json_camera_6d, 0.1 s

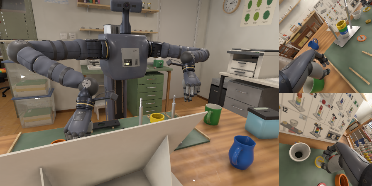R -191 195 552, -2 95 31, -11 31 -95, 16, tips 15 31 125, 24 62 125, 6 62 125, -10 40 66, -22 40 59. L 243 27 812, -2 95 30, -4 -31 95, 11, tips 15 -34 124, 24 -60 126, 6 -60 126, -10 -40 66, -21 -39 59. Base. Camera 411, 2 -95 -31
{"right": {"position": [-0.191, 0.195, 0.552], "rotation": [0.993, 0.056, -0.100, -0.113, 0.306, -0.945], "gripper": 0.016, "thumb": [0.015, 0.031, 0.125], "index": [0.024, 0.062, 0.125], "middle": [0.006, 0.062, 0.125], "ring": [-0.010, 0.040, 0.066], "little": [-0.022, 0.040, 0.059]}, "left": {"position": [0.243, 0.027, 0.812], "rotation": [-0.999, -0.011, -0.042, -0.037, -0.305, 0.952], "gripper": 0.011, "thumb": [0.015, -0.034, 0.124], "index": [0.024, -0.060, 0.126], "middle": [0.006, -0.060, 0.126], "ring": [-0.010, -0.040, 0.066], "little": [-0.021, -0.039, 0.059]}, "base": [0.000, 0.000, 0.000]}

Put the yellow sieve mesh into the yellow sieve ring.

{"right": {"position": [-0.191, 0.197, 0.553], "rotation": [0.994, 0.053, -0.092, -0.103, 0.306, -0.946], "gripper": 0.016, "thumb": [0.015, 0.031, 0.125], "index": [0.024, 0.062, 0.125], "middle": [0.006, 0.062, 0.126], "ring": [-0.010, 0.040, 0.066], "little": [-0.021, 0.040, 0.059]}, "left": {"position": [0.243, 0.027, 0.812], "rotation": [-0.999, -0.011, -0.042, -0.037, -0.305, 0.952], "gripper": 0.011, "thumb": [0.015, -0.034, 0.124], "index": [0.024, -0.060, 0.126], "middle": [0.006, -0.060, 0.126], "ring": [-0.010, -0.040, 0.066], "little": [-0.021, -0.039, 0.059]}, "base": [0.000, 0.000, 0.000]}
